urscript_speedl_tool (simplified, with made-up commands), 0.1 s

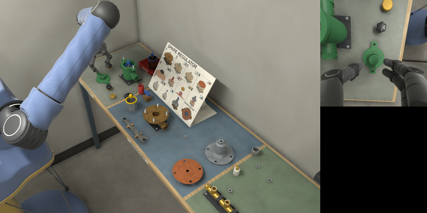R -392 1137 1585, 0 100 -1, -82 0 -57, 49, tips 0 -37 176, 15 35 178, -15 35 178. Base. Camera 1233, -2 68 73, 100 2 0

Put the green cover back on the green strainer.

speedl(in_tool([0.001, 0.002, 0.073, 0.00, 0.00, 0.00]), a=5)
rq_move(172)
set_thumb([0.000, 0.000, 0.000])
set_index([0.000, 0.000, 0.000])
set_middle([0.000, 0.000, 0.000])
set_base([0.000, 0.000, 0.00])
